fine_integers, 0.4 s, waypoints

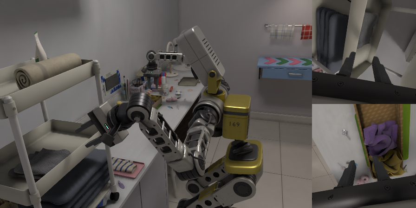R 497 -347 931, 0 0 -100, 100 -3 0, 40. L 300 654 1124, 86 3 -51, 51 1 86, 40. Base. Camera -159 1219 1492, 35 -86 -37, -93 -36 -6
49665,-34718,93080,22577,21832,-1,3978,30049,65416,112360,15711,16202,9291,4008,0,0,0

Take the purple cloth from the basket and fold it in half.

50007,-34110,92266,19775,24399,10,3978,25155,58386,110812,16108,15637,8899,4003,-9,1,-4
